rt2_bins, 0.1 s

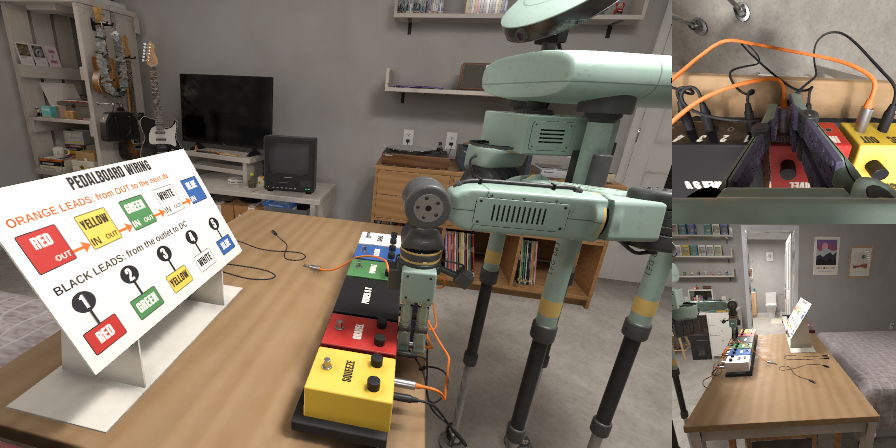R 485 319 822, -2 1 -100, 26 97 0, 12. Base. Camera 674 851 1216, -9 -94 -33, -100 7 5

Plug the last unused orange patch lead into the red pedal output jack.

0 128 128 128 128 128 128 255 128 128 128
